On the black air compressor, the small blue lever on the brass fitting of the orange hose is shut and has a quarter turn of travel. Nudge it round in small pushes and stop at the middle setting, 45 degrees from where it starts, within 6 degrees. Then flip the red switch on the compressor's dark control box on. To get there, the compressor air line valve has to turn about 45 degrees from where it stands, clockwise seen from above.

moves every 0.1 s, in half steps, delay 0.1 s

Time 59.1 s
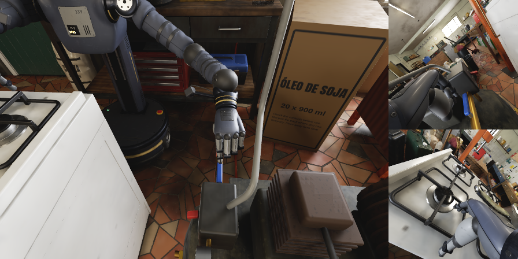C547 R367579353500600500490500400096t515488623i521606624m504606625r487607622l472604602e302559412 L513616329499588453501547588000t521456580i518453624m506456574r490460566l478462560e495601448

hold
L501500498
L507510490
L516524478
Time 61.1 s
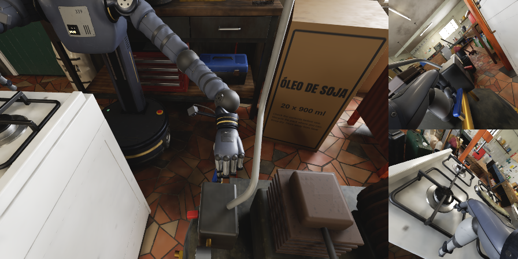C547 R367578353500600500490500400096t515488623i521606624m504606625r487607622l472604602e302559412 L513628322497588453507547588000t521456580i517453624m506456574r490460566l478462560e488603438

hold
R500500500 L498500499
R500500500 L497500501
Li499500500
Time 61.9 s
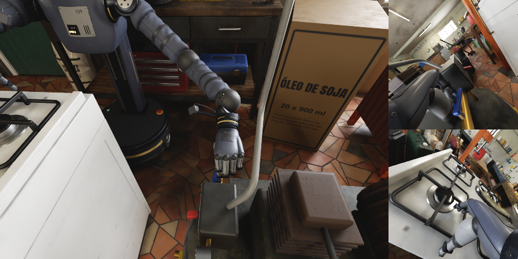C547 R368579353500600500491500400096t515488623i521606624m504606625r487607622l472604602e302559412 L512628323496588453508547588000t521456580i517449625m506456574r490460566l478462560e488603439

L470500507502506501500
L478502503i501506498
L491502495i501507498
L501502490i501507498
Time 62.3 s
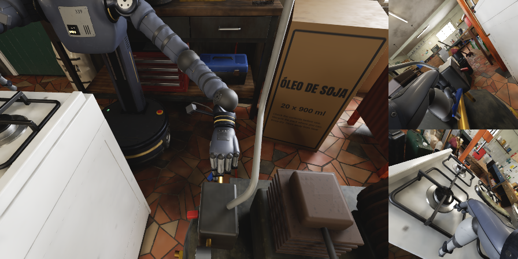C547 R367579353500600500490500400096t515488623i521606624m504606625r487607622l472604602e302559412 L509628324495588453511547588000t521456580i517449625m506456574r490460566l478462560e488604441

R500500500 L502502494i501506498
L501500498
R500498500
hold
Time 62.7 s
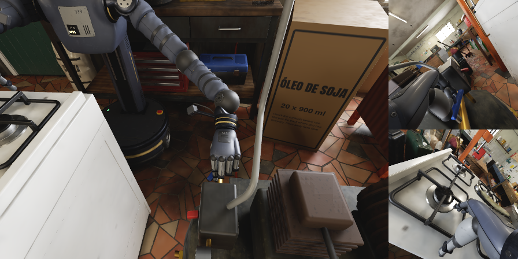C547 R367579353500600500490500400096t515488623i521606624m504606625r487607622l472604602e302559412 L510628322494588454511547588000t521456580i518454624m506456574r490460566l478462560e487603438

L497500503500502500500i500501499
R502500501 L491500508500504500500i500501500
R499500502 L481500513500506500500i500501500
L476500515500508500500i500504499
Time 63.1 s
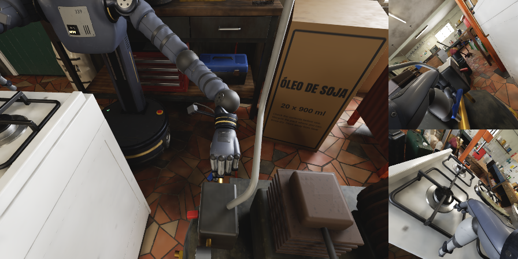C547 R368579353500600500491500400096t515488623i521606624m504606625r487607622l472604602e302559412 L509628323494588454513547587000t521456580i517451625m506456574r490460566l478462560e488603439

R497500501 L472500516499510502500i501505498
L475500513i501507498
Li501507498
L492498498
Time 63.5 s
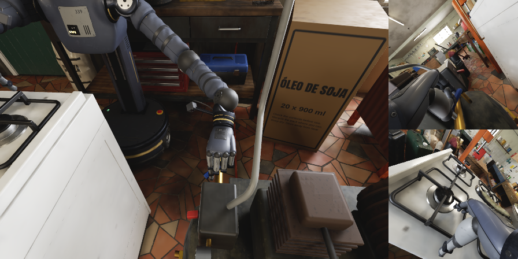C547 R368579353500600500490500400096t515488623i521606624m504606625r487607622l472604602e302559412 L507628326492588453516547587000t521456580i516446626m506456574r490460566l478462560e489605442

L499500489i501509497
L499500489i502510497
Li502509496
Li501508497
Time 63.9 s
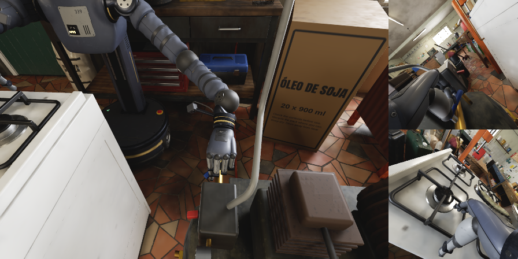C547 R367579353500600500490500400096t515488623i521606624m504606625r487607622l472604602e302559412 L507628324491588454516547587000t521456580i517453624m506456574r490460566l478462560e487604439

R500498500 L497500501
L497496501i501508497
L498478499i501505498
R499500502 L495458496501500498500
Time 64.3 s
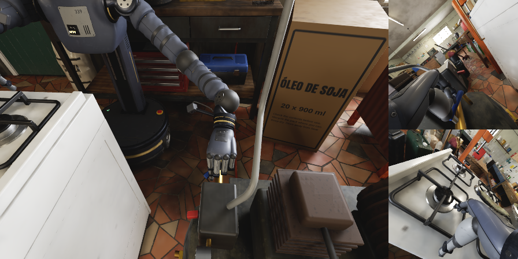C547 R367579353500600500490500400096t515488623i521606624m504606625r487607622l472604602e302559412 L507628324491588454516547587000t521456580i518454624m506456574r490460566l478462560e487603439

L475456492496500486500i501505498
L457470490493500475500i499498501
L449490490491500468500i499496502
L454498492488500465500i499495502
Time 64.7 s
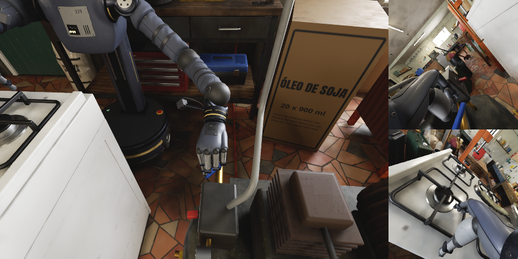C547 R367579353500600500491500400096t515488623i521606624m504606625r487607622l472604602e302559412 L501620322502587451522547585000t521457581i518456623m506456574r490460566l478462560e489603440

L458504493488500465500i500497501
L461508492489500463500i500498501
L466512489489500463500
R500500500 L471516486489500463500
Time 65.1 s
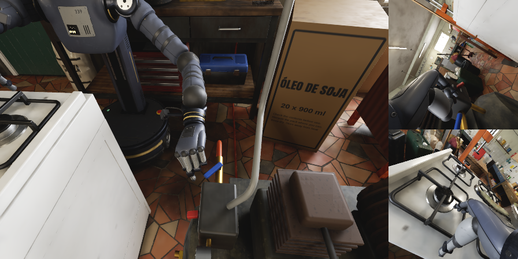C547 R367579353500600500490500400096t515488623i521606624m504606625r487607622l472604602e302559412 L493621320525579444535546581000t521456580i518452625m506456574r490460566l478462560e488607443

L477522486489500463500
L480524485489502463500
L482526484489500463500
L487528483489500463500
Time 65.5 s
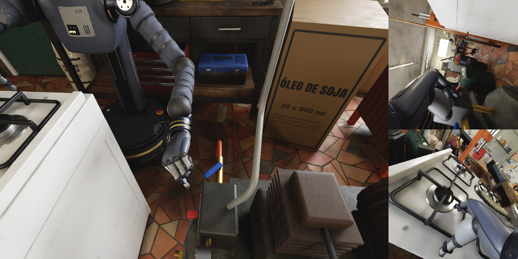C547 R367579353500600500490500400096t515488623i521606624m504606625r487607622l472604602e302559412 L489625316545564438548541577000t521456580i518453624m506456574r490460566l478462560e483613443

L488530484489500463500
L492532480489500463500
L493532477488500465500
L497530470488500465500
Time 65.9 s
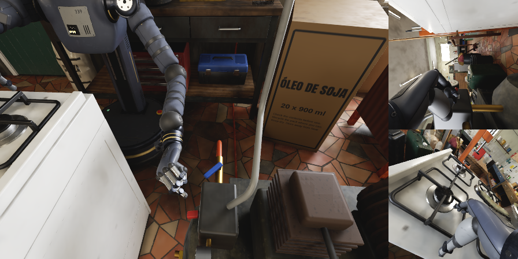C547 R367579353500600500490500400096t515488623i521606624m504606625r487607622l472604602e302559412 L487631312560544433559533574000t521456580i518453624m506456574r490460566l478462560e474620441

L505528459491500470500
L511524451493500477500
L515514454496500486500
L513504464
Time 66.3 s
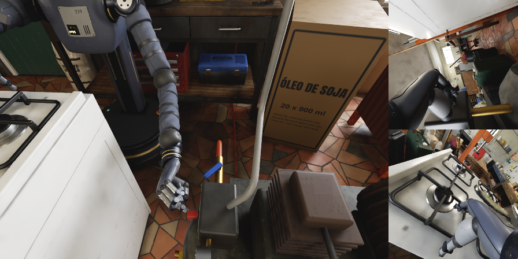C547 R367579353500600500490500400096t515488623i521606624m504606625r487607622l472604602e302559412 L489636302567527431565525572000t521456580i518453624m506456574r490460566l478462560e463620433

L511498480
hold
hold
hold
L500490500
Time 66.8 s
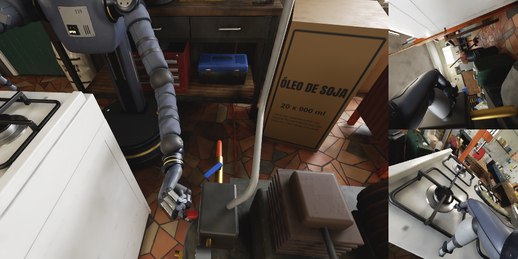C547 R367579353500600500490500400096t515488623i521606624m504606625r487607622l472604602e302559412 L490636299567526431565525572000t521456580i518453624m506456574r490460566l478462560e461615427

L500480500
L500474500
L500476500
L500476500
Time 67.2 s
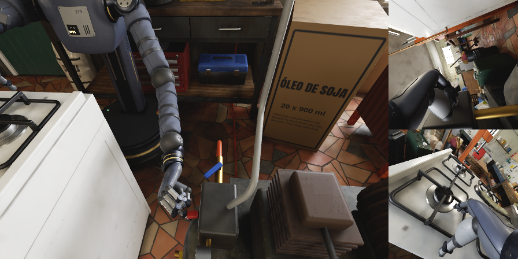C547 R367579353500600500490500400096t515488623i521606624m504606625r487607622l472604602e302559412 L490633299567526431565524572000t521456580i518453624m506456574r490460566l478462560e463615427

L502472501
L504474501i499498501
L504482501
L500494500
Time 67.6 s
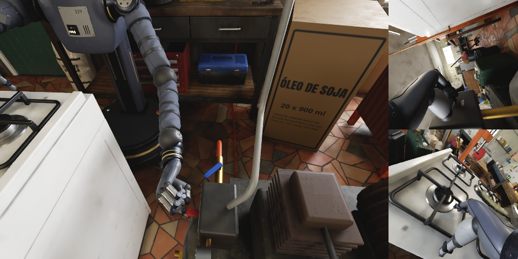C547 R367578353500600500490500400096t515488623i521606624m504606625r487607622l472604602e302559412 L490628299567526431565525572000t521456580i518453624m506456574r490460566l478462560e465614428

hold
hold
hold
L484502516i500501500
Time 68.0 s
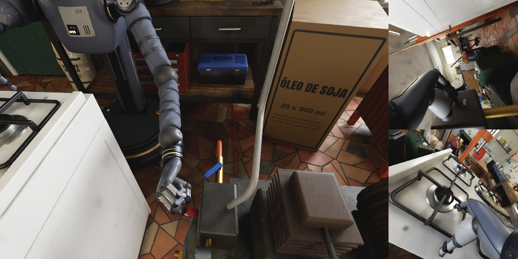C547 R367579353500600500491500400096t515488623i521606624m504606625r487607622l472604602e302559412 L491628299567526431565525572000t521456580i517452625m506456574r490460566l478462560e465614428

L470502535
L456496551
L451486562
L448480563i500499500
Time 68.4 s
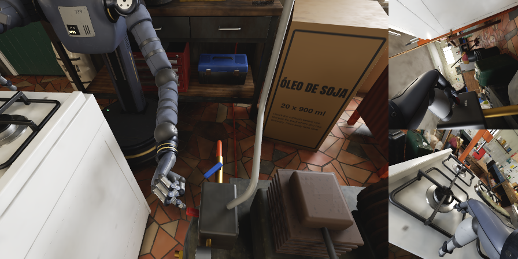C547 R367579353500600500490500400096t515488623i521606624m504606625r487607622l472604602e302559412 L485628305567526431565525572000t521456580i517453624m506456574r490460566l478462560e464621435

L452474558
L460476546
L472482535i500498501
L484490518i500498501
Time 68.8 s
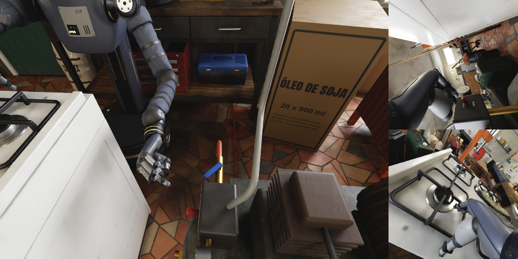C547 R367579353500600500490500400096t515488623i521606624m504606625r487607622l472604602e302559412 L475623318567526431565525572000t521457580i518455624m506456574r490460566l478462560e463629446

L494498504
Li499498501
hold
hold
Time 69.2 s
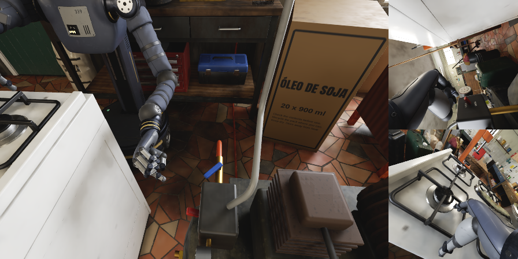C547 R367579353500600500490500400096t515488623i521606624m504606625r487607622l472604602e302559412 L473622320567526431565525572000t521456580i518453624m506456574r490460566l478462560e462630448

Li500499500
hold
Lt500499500i500497501
Lt500499509i499486504m500500506r500500502
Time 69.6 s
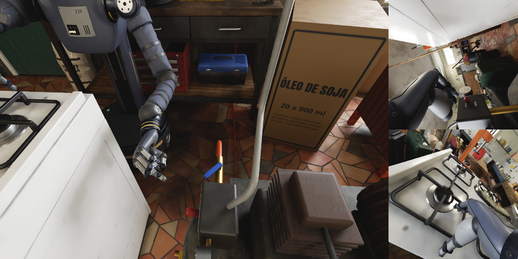C547 R367579353500600500490500400096t515488623i521606624m504606625r487607622l472604602e302559412 L473622320567526431565525572000t521457580i518455624m506456574r490460566l478462560e462630448

Lt498511533i497466505m499496524r500503516l501502508
Lt495538544i501451502m498472545r499483544l500496532
Lt495555532i503455497m499448543r498451553l496468548
Li502470495m499447527r498434538l494437535
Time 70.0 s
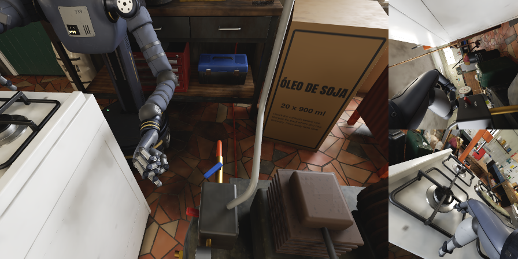C547 R367579353500600500490500400096t515488623i521606624m504606625r487607622l472604602e302559412 L473622320567526431565525572011t519465611i516426629m505453599r490462585l477465570e462630448

Lt499524500i502486497r499447513l496443514
Lt500508499i502491498m500484500r500479500
Lt500503499m500491499r500491498l500488496
Li502497499l500494497
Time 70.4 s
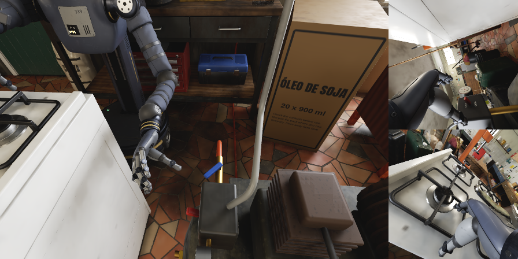C547 R367579353500600500490500400096t515488623i521606624m504606625r487607622l472604602e302559412 L473622320567526431565525572096t515511624i519397625m504400626r488397623l473404606e462630448

Lm500496500l499494497
hold
hold
hold
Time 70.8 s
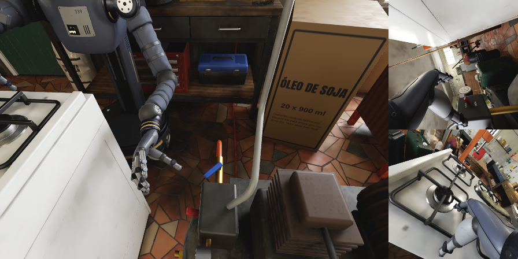C547 R367579353500600500490500400096t515488623i521606624m504606625r487607622l472604602e302559412 L473622320567526431565525572096t515512623i521396625m504393625r488393622l472397603e462630448

hold
hold
hold
hold
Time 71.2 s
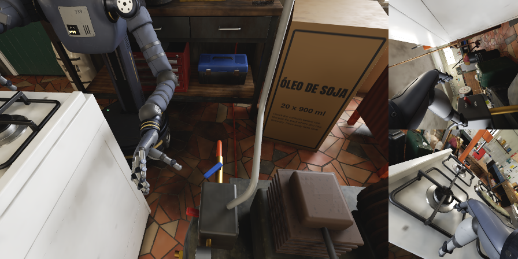C547 R367579353500600500490500400096t515488623i521606624m504606625r487607622l472604602e302559412 L473622320567526431565525572096t515512623i521396625m504393625r488393622l472396602e462630448

hold
hold
hold
hold
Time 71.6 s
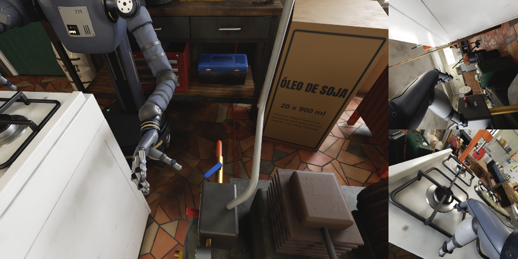C547 R367579353500600500490500400096t515488623i521606624m504606625r487607622l472604602e302559412 L473622320567526431565525572096t515512623i521396625m504393625r488393622l472396602e462630448

hold
hold
hold
hold
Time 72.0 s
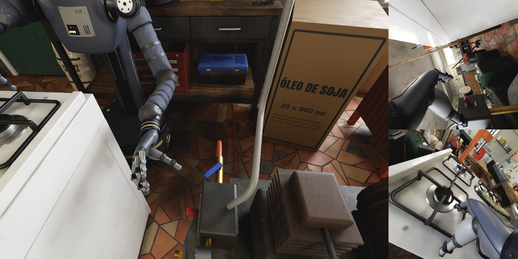C547 R367579353500600500490500400096t515488623i521606624m504606625r487607622l472604602e302559412 L473622320567526431565525572096t515512623i521396625m504393625r488393622l472396602e462630448

done
